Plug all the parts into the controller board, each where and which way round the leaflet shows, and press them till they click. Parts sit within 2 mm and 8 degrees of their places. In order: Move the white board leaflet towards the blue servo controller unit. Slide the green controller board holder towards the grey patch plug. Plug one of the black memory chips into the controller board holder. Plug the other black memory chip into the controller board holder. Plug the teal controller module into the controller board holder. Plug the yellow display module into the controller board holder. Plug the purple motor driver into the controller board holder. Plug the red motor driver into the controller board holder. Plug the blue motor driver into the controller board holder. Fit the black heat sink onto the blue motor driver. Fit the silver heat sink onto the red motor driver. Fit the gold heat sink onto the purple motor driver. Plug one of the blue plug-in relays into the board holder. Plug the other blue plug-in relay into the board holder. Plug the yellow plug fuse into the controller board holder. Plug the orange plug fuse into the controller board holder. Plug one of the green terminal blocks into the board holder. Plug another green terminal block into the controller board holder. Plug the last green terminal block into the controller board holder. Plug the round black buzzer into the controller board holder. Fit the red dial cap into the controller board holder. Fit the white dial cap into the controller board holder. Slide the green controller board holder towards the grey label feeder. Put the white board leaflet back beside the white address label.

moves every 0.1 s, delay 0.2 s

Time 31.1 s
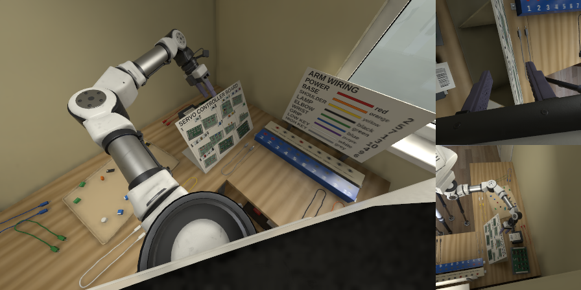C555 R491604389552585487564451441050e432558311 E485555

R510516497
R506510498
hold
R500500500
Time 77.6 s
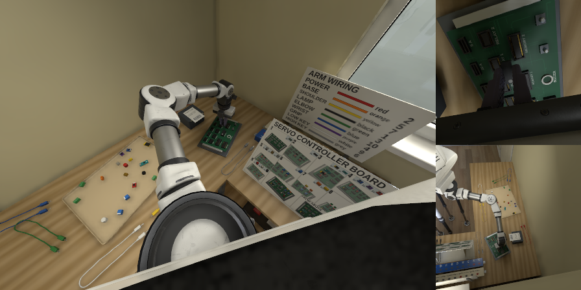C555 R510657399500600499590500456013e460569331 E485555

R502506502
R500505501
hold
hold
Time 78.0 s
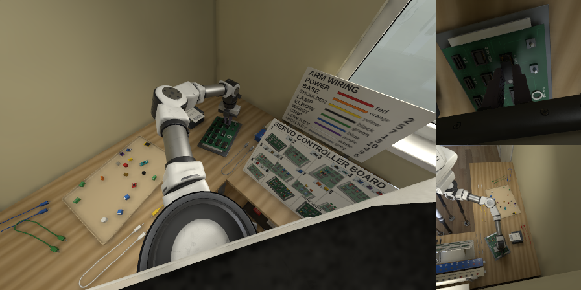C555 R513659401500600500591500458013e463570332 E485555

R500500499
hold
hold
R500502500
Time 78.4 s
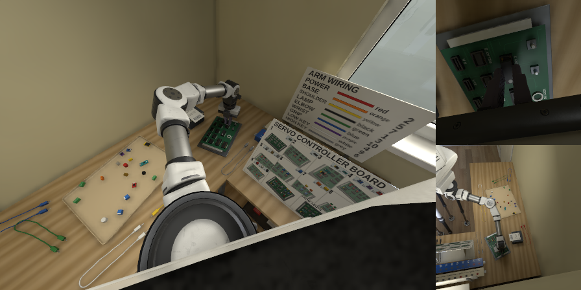C555 R513659401500600500591500458013e463570332 E485555

R500504500
R500506499
R500506499
R500506500
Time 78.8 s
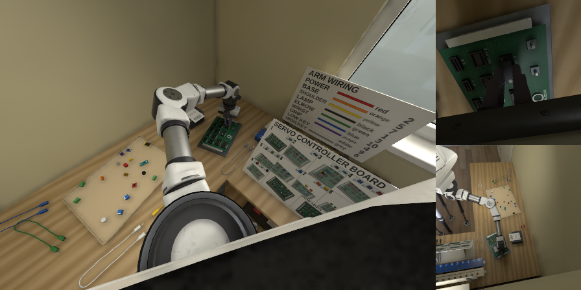C555 R513661401500600500591500458013e463571332 E485555

R500506500
R500507500
R500509500
R500511499
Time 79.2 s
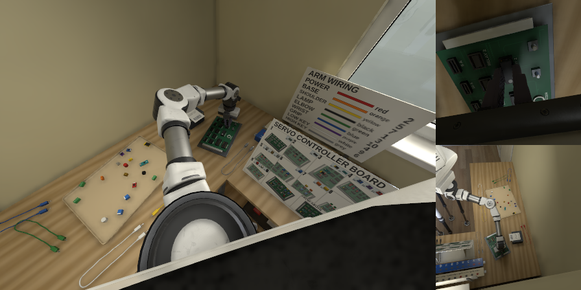C555 R513662401500600501591500458013e463572333 E485555

R500512499500501500500
R500512499
hold
hold
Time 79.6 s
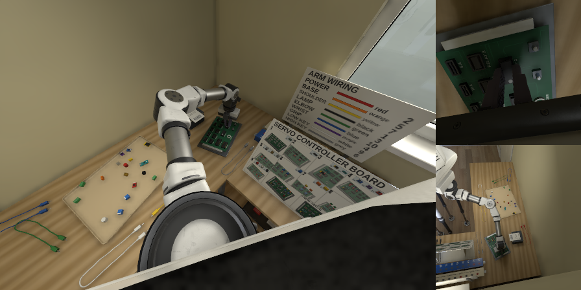C555 R513663401500600501591500458013e463573333 E485555

R500504499
R500500499
R500498499
hold
hold
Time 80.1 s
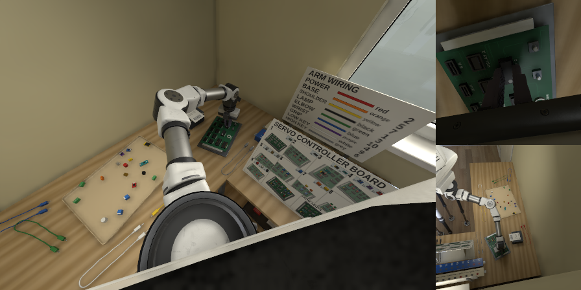C555 R513663401500600501590500457013e463572332 E485555

R500498499500500500515
R500498499500500500507
hold
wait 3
R500498501
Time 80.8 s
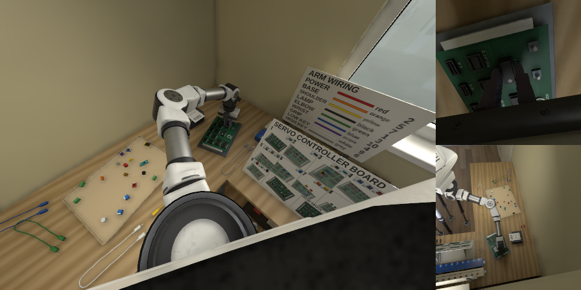C555 R513663401500600501590500457020e463572332 E485555

R499494500
R494488497500501500500
R486484492500502500500
R475485486499503500511
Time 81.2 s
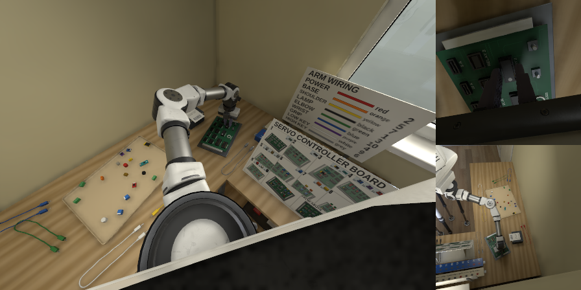C555 R513662401500600501590500457020e462572332 E485555

R464490480499505500500
R452496473500507500500
R443499468500508499500
R439500466499508499500e452486464
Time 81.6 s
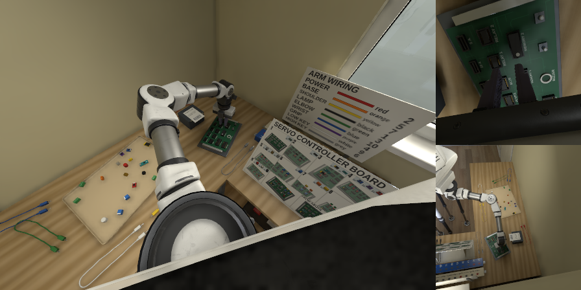C555 R502656394500600501588500452020e448565325 E485555

R437500465499509500500
R438500465500509500500
R437500465500509500500
R437500465499509500500
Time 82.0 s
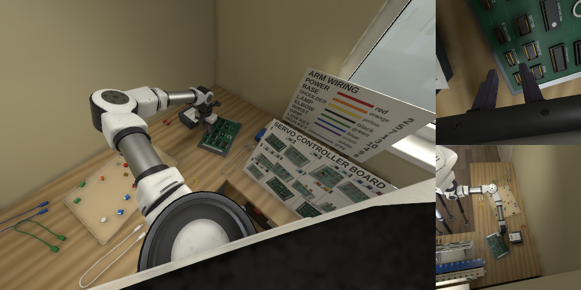C555 R477656381500600501581500442031e429560309 E485555

R437500465499509500500
R438500465499509500500
R437500466500509500500
R438501465500509500500
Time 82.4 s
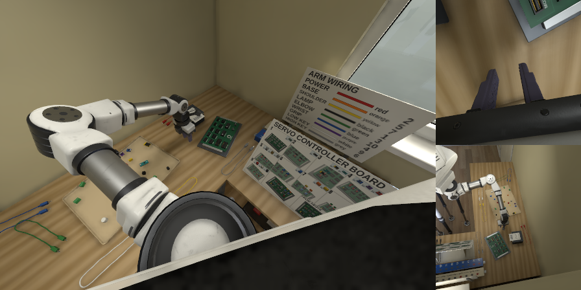C555 R454656368501600501574500433031e418557295 E485555

R437500465500508500500
R439500466500508501500
R440500467500508501500
R447501471499508500500
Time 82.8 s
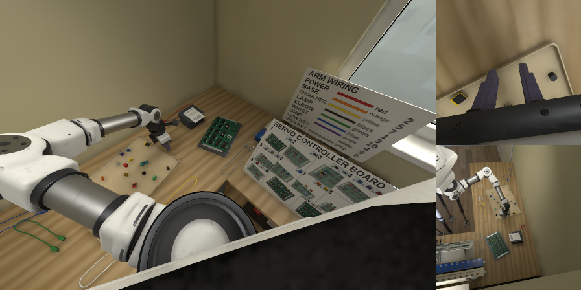C555 R428656354501600501565500424031e409556275 E485555

R456501476499506500500
R468504483500505500500
R480509489
R490514494
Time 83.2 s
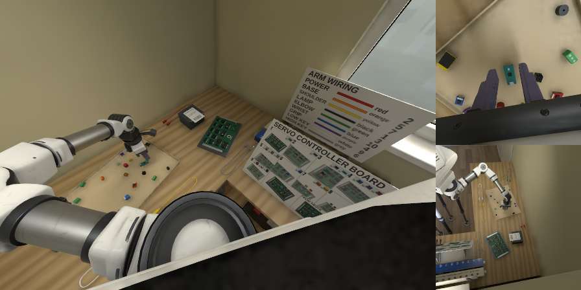C555 R406656342500600501557500418031e406557261 E485555

R496516498500501501500
R499516500
R501513501
R501508500
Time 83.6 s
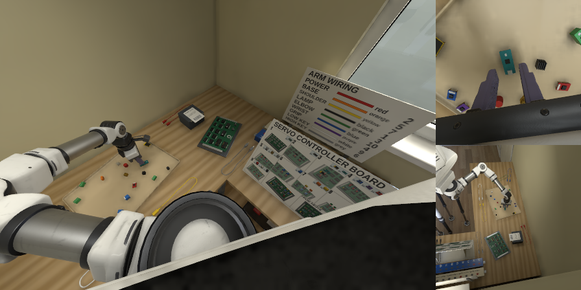C555 R400662339500600501554501416031e404561259 E485555

R500503500
hold
hold
R500505500
